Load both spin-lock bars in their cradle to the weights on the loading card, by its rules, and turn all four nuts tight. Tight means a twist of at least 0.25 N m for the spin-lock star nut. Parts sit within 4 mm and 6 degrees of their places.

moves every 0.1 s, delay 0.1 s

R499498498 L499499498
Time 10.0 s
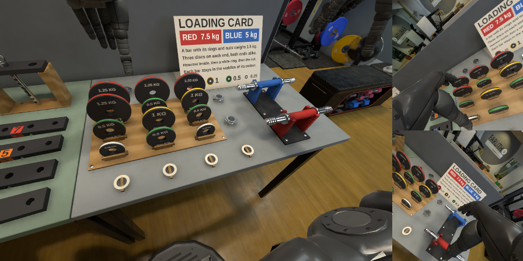C549 R578525340500600500456500590096t515488623i521606624m504606625r487607622l472604602e625532280 L466537329500600500544500410096t515512623i521394624m504394625r487393622l472396602e416509260 E474541

R500495498 L500495498e502503504
R500487497501500500500e502487494 L501487497501500500500e503507508
R501478496e504475489 L501477497e506506510
R501471496e504465486 L500471496e509502509
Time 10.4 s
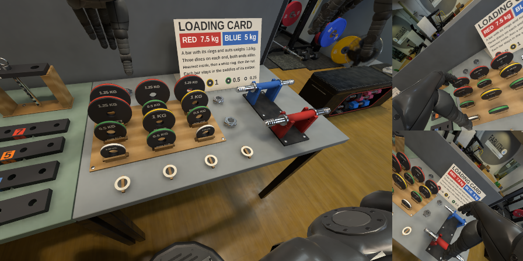C548 R577525341500600500456500590096t515488623i521606624m504606625r487607622l472604602e625531279 L466536330500600501544501410096t515512623i521394624m504394625r487393622l472396602e415514264 E474541

R500469497e503460486 L499469497e511498508
R499473499e502463489 L499474499e512498507
R498477501e502468491 L498479501e512499507
R498484502e503476495 L498486502e511502506
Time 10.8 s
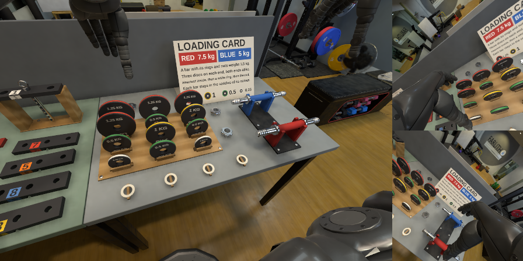C545 R574526347500600500455500590096t515488623i521606624m504606625r487607622l472604602e623527281 L463537336500600501544501410096t515512623i521394624m504394625r487393622l472396602e416526272 E474541

R498492502 L498494502499500500500e511509508
R498498501500500500500 L499499500e507511506
Le504508504
L499499499
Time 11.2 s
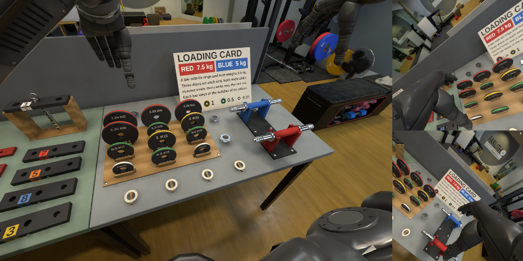C545 R572529350500600500455500589096t515488623i521606624m504606625r487607622l472604602e622528282 L461541338500600500545500410096t515512623i521394624m504394625r487393622l472396602e417533276 E474541

hold
hold
B501498499
B503492497
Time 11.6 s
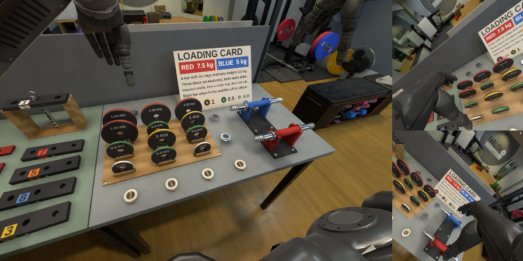C545 R572528350500600500455500589096t515488623i521606624m504606625r487607622l472604602e622528282 L461540338500600500545500410096t515512623i521394624m504394625r487393622l472396602e418533276 E474541

B506482494
B510470491
B514460488
B516453486
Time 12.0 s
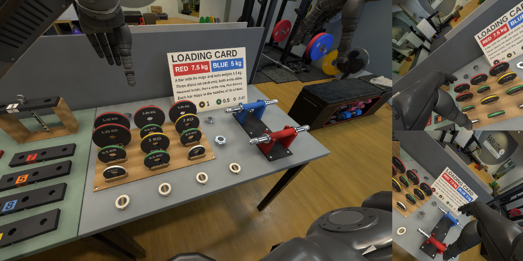C545 R573528350500600500455500590096t515488623i521606624m504606625r487607622l472604602e621528281 L462540339500600500545500410096t515512623i521394624m504394625r487393622l472396602e417533274 E474541

B518448484
B519444483
B520442482
B519442482
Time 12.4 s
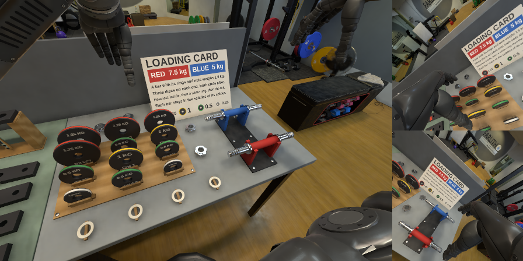C545 R573528350500600500455500590096t515488623i521606624m504606625r487607622l472604602e620528280 L462540338500600500545500410096t515512623i521394624m504394625r487393622l472396602e416533273 E474541

B518445483
B517449484
B515457486
B512465489
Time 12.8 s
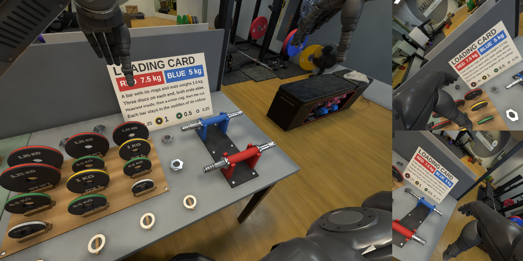C545 R572529350500600500455500589096t515488623i521606624m504606625r487607622l472604602e620527280 L461540338500600499545500410096t515512623i521394624m504394625r487393622l472396602e415533273 E474541

B508474492
B505485495
hold
hold
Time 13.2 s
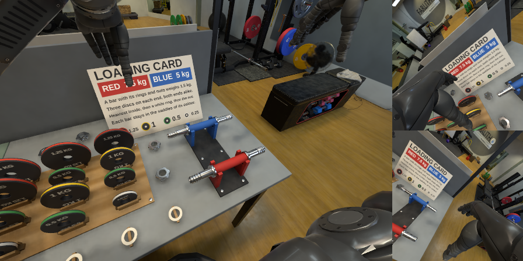C545 R572528349500600500455500589096t515488623i521606624m504606625r487607622l472604602e621527281 L461540338500600500545500410096t515512623i521394624m504394625r487393622l472396602e416533275 E474541

hold
hold
hold
hold
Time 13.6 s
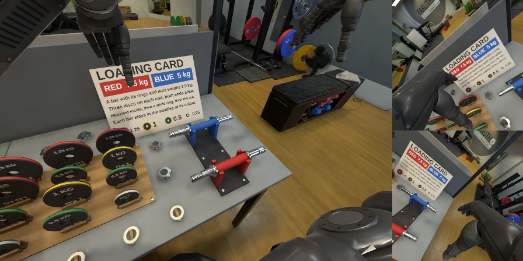C545 R573528350500600500455500590096t515488623i521606624m504606625r487607622l472604602e622528282 L461540338500600500545500410096t515512623i521394624m504394625r487393622l472396602e418533276 E474541

hold
hold
hold
hold
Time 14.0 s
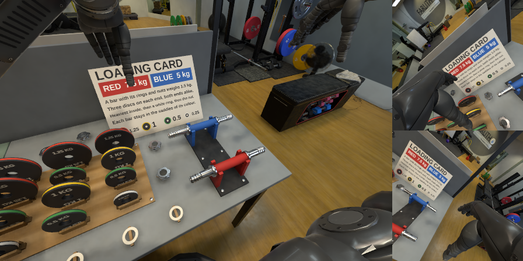C545 R572528350500600500455500589096t515488623i521606624m504606625r487607622l472604602e622528282 L461540338500600500545500410096t515512623i521394624m504394625r487393622l472396602e418533276 E474541

hold
E506501
E526507
E556515
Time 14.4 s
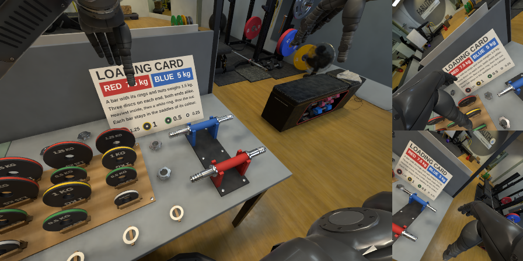C545 R575528348500600500458500591096t515488623i521606624m504606625r487607622l472604602e623528279 L464540339500600500542500409096t515512623i521394624m504394625r487393622l472396602e419533278 E475541

E582522
E590524
E574519
hold
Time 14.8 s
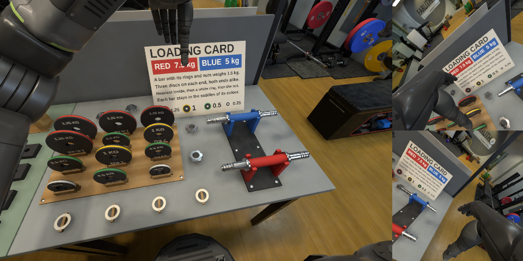C551 R610526319500600500489500599096t515488623i521606624m504606625r487607622l472604602e633526237 L502538346500600500511500401096t515512623i521394624m504394625r487393622l472396602e440531303 E494546

hold
hold
hold
hold
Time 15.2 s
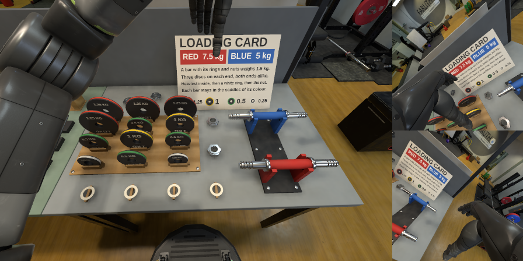C552 R617526311500600500497500600096t515488623i521606624m504606625r487607622l472604602e634525228 L511538346500600500503500400096t515512623i521394624m504394625r487393622l472396602e445530307 E498547

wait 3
Li498500500m500512501r500507501l500501501
Li496500500m500543488r500533498l502518507
Li495500500m501558464r502561474l505549500
Lm502543455r502554453l507562474
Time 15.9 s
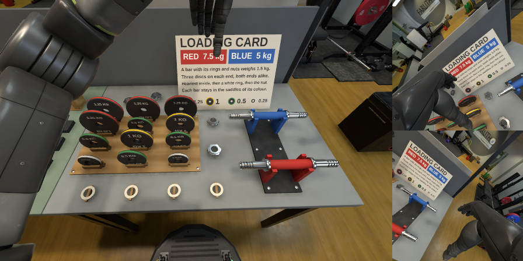C552 R617526311500600500497500600096t515488623i521606624m504606625r487607622l472604602e634525228 L511538346500600500503500400081t515512623i517394624m504437612r486431617l473418609e445530307 E498547

Li498500500m502519466r504530452l505543454
Lr502507473
Lm500502493r500501492l501500480
Lm500501495r500500495
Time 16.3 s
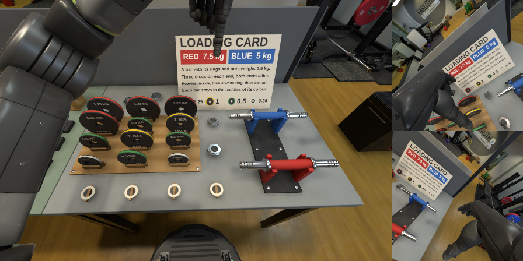C552 R617526311500600500497500600096t515488623i521606624m504606625r487607622l472604602e634525228 L511538346500600500503500400072t515512623i515395624m506456577r490460570l479461562e445530307 E498547

Rm500499500 Ll500500496
Ri498500500m500488501r500494501l500499500 Lr500499497
Ri496500500m500457488r500467498l502482507 Lr500500498l500500499
Ri495500500m502442464r502439474l505451500 Lr500500499
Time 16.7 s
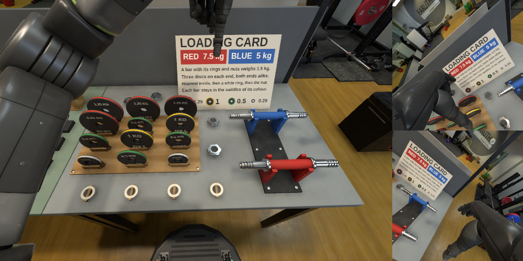C552 R617526311500600500497500600087t515488623i518605624m504575620r487584622l473593607e634525228 L511538346500600500503500400072t515512623i515394624m506457574r490460566l478461559e445530307 E498547

Rm502457455r502445453l507438474
Ri498500500m502481466r504470452l505457455
Rr502495472l503486462
Rm500498493r500499491l501500480
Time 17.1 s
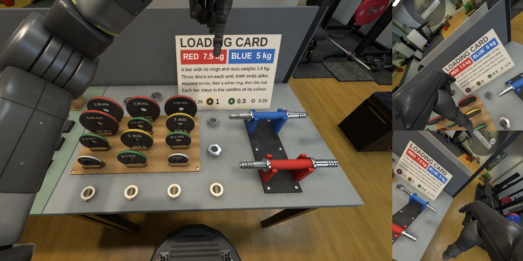C552 R617526311500600500497500600072t515488623i516605624m506544579r490540571l478539567e634525228 L511538346500600500503500400072t515512623i515394624m506457574r490460566l479461559e445530307 E498547

Rm500499495r500500495
R496501501500498501500t500505501i500495501l501500496 L495501501502500501500t500495501i500504501
R489506505501494503500t500510501i500490501 L489506504505499505500t500490502i500510502e491495499
R477514511503487506500t500512501i500488501l500500499 L477515509510498511500t500488501i500512501e476488496
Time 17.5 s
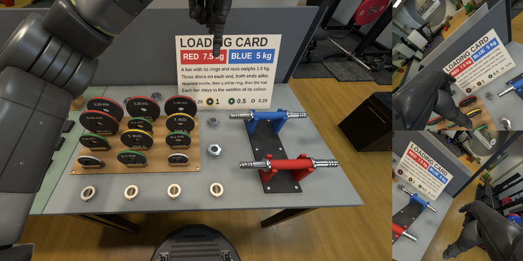C552 R615527311498600500493499600063t515493624i516600625m506543574r490540567l479539560e634526229 L509539347497600503504503400064t515507624i515400625m506457574r490460566l479461559e443530307 E498547

R462525519506478511500t500513500i500487500 L463526513517497518500t500487500i500513500e464480492
R449531523509472516500t500512500i500487500 L454534513522500523500t500490500i500511500e458476488
R440535522510470521500t500513500i500487500 L452538509523507527500t500489500i500512500e459484488
R436533518511472526500t500514500i500487500 L454534503519515527500t500488500i500512500
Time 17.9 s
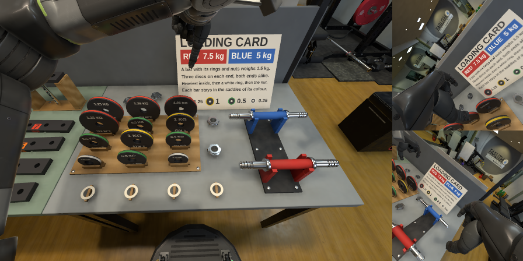C552 R597538320478597506462485591039t515509624i516583625m506543574r490540567l479539560e637540235 L493550353470591529498530405042t515493625i516415626m506457574r490460566l479461559e428523303 E498547

R436531513511475530500t500512500i500488500 L455529498512522524500t500489500i500512500
R437528508509478534500t500510500i500493500 L449522498503522519500t500490500i500511500
R438525504506481537500t500507500i500496500 L436517501496518512500t500491500i500505500
R439519502500482536500t500502500i499497500 L426514505491510505500t499500500i500501500
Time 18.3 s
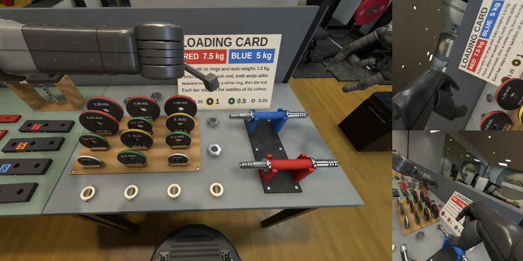C552 R570549323436577504449455573021t515522624i516572625m506543574r490540567l479539560e635566244 L472560354457577547463532413022t515480625i516429626m506457574r490460566l479461559e404527296 E498547

R438511500495482532500t500502500 L421516506489503499500t500495499i500509499m500500499r500500499l500500499
R437501499492481523500t500504499i500495499r500500499 L420519504489497495500t500499500i499502500m500499500r500499500l501500500
R439488498492480512500t500501500i500499500 L421524500489493491500t500495499i500503499r500499500e452520454
R445475500494480501500t500503500i500497500 L424528495489489487500t500498500i500497500m500500501r500500501l500500501e459519453
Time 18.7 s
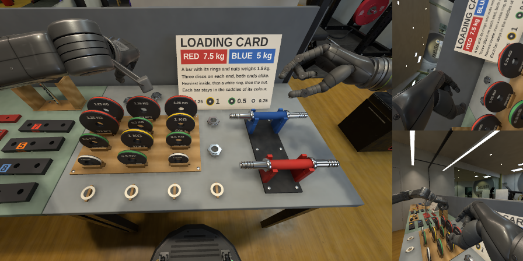C552 R543549322418551475446445564016t515525624i515569625m506543574r490540566l479539559e625584260 L438570355463587532467520408017t515476624i515432625m506456574r490459566l479461559e382536278 E498547

R454466502497483492500t501507499i501492499m500500498r500501498l500500498 L427533490487486483500t500499500e465519453
R463467510497491486500t500499500i499500500m500501500r500500501l501500500 L434536486486484479500
R474476525494502481500i500503500r500500501l500500501 L444534484485482475500
R479497539489511478500t499496501i499505501 L459529484487483476500
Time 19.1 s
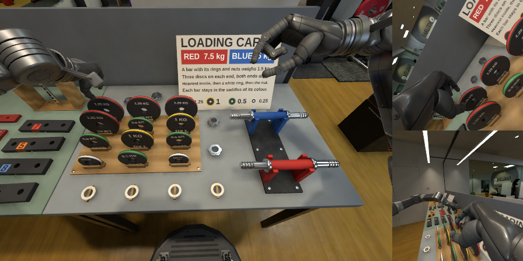C552 R530539329432564464431462562016t515525624i515568625m506544574r490540566l479539560e616572284 L415584348487599508493507400017t515476624i516431625m506457575r490460567l478461560e370544261 E498547

R480521548485517476500m500500501 L474519488490487481500
R476542548485519474500 L488510494494492489500
R471554543486519473500 L496503497
R464559537489519471500 L500500498499499499500
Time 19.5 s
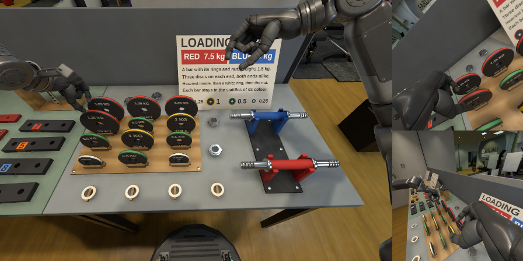C552 R521553345446576463439495579017t515524625i515570626m506544574r490540566l478539560e606562296 L410589346500600500503500400017t515476624i516431625m506457575r490460567l478461560e368546255 E498547

R459560531493519469500
R455557527498520468500 L501498499
R452553525504521468500
R449546523511522470500
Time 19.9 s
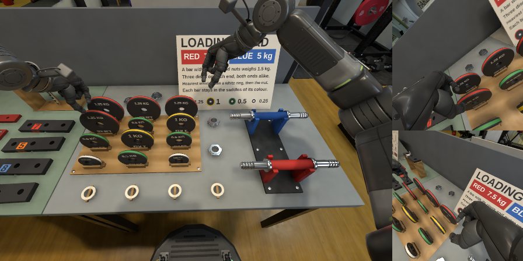C552 R503579358477593472470521593017t515524625i515570626m506544574r490540566l478539560e587556307 L410588346500600500503500400017t515476624i516431625m506457575r490460567l478461560e368546255 E498547

R447536521518522473500e433483520
R452524516520518479500e436485514
R465512511517513487500
R480505505512507493500
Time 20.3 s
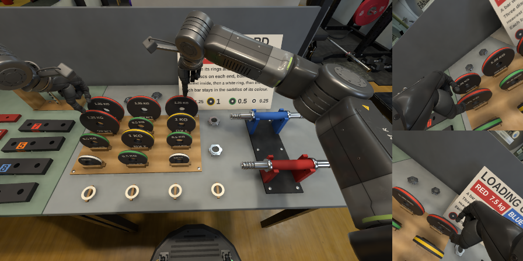C552 R488587364498600495494505600017t515524625i515570626m506544574r490540566l478539560e564550313 L410588346500600500503500400017t515476624i516431625m506457575r490460567l478461560e369546255 E498547

R493502502506503497500
hold
hold
hold
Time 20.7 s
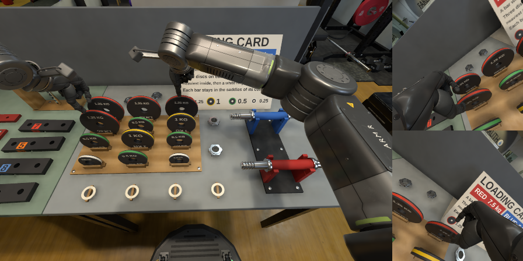C552 R485588366500600500497500600017t515524625i515570626m506544574r490540566l478539560e561550313 L410588346500600500503500400017t515476624i516431625m506457575r490460567l478461560e368546255 E498547

hold
hold
hold
R502499498 L502498498
hold
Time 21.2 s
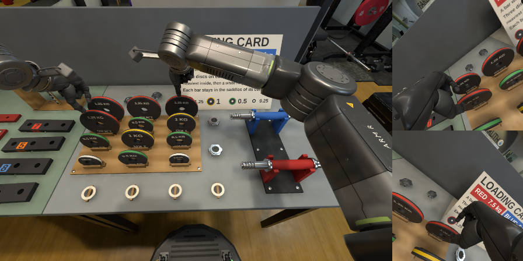C552 R485588365500600500496500600017t515524625i515570626m506544574r490540566l478539560e561550313 L410588346500600500503500400017t515476624i516431625m506457575r490460567l478461560e368546255 E498547

R502498498
L501498499
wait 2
R501506499t500507500i500494500 L502506499t500495500i499504500
R502515498 L502514499
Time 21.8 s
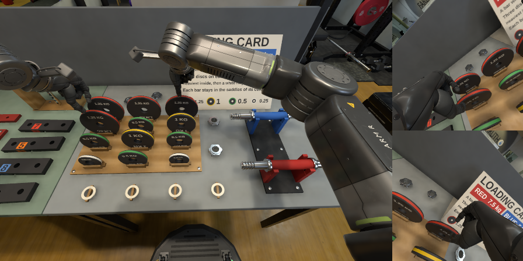C552 R486588365500600500497500600017t515525625i515570626m506544574r490540566l478539560e561550313 L411588346500600500503500400017t515476624i516431625m506457575r490460567l478461560e368546255 E498547

R503527498500501500500t500506500i500493500 L503525498i500504500
R503531498t500505500i501493500 L503529499501500500500t500496500i500505500
R502526498t500505500i501493500 L503526498t500496500
R501515498t500505500i501493500 L501516498i500505500
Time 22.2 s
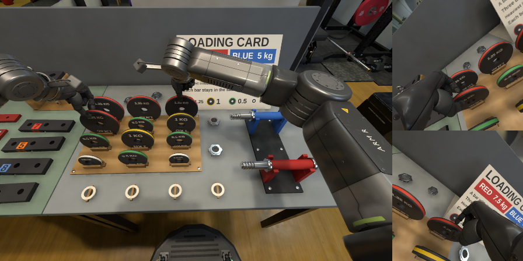C552 R486599365500600500497500600004t515533625i516561626m506544574r490540566l478539560e562557313 L411599345500600500503500400007t515469624i515437625m506457574r490460567l478461560e368549255 E498547

R501506498i500499499 Lt500496500i501505500
Rt501511496i502486495m500500499r500500499l501500499 L501501499t500496500i501505500
Rt502523490i504476489m500500497r500500497l501500497 Lt500496500i500499500
Rt504531485i506468484m500500497 Lt500500499i500503499r500500499
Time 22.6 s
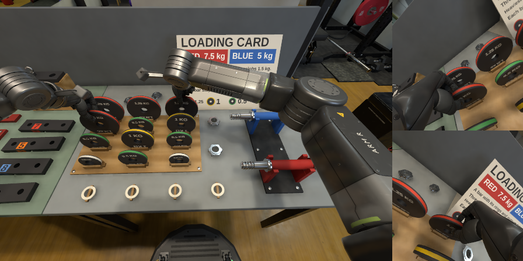C552 R486601365500600500497500600001t515535625i516559626m506544573r490540566l479539559e562558313 L411601345500600501503501400003t515466625i516440626m506457574r490460567l478461560e368550255 E498547

Rm500500497r500500497l501500497 Lt501489496i502514495m500500499r500500498l500500499
Rt503529487m500500497r500500497l501500497 Lt502478491i504525490m500500497r500500497l501500497
Rm500500497r500500497 Lt503471487i506531485m500500497r500500497
Rm500500497r500500497l500500498 Lm500500497r500500497l501499497
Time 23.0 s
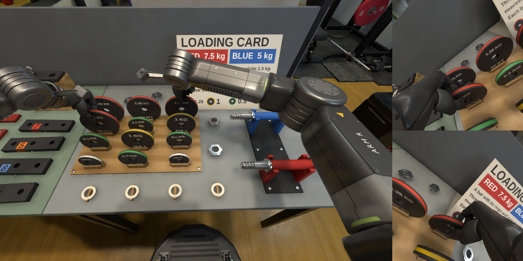C552 R486601365500600500497500600000t515536624i516559626m506544569r490540561l479539555e562558313 L411601345500600500503500400000t516465624i519442625m506457571r490460564l479461557e368550255 E498547

Rm500500497r500500497l500500498 Li502529485m500500497r500500497l501499497
R502496499 L501495499m500500497r500500497
R502490498500499501500m500500497r500501498l500501498e502492500 L501489499500501500500t504472487m500500497r500500497l500500498e499494501
R506478497500497501500 L503477498500503500500
